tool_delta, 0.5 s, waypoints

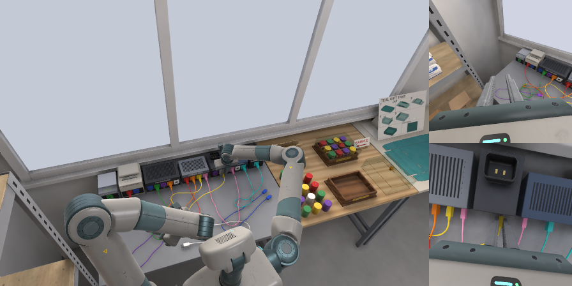R 93 1304 1040, -6 98 20, 95 0 31, 12. L -207 944 509, -75 57 33, 40 0 92, 30. Base. Camera 1348, 2 71 71, 100 -3 0

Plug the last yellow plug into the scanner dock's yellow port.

R518501504500502500488 L500501501500500500500 B500500500
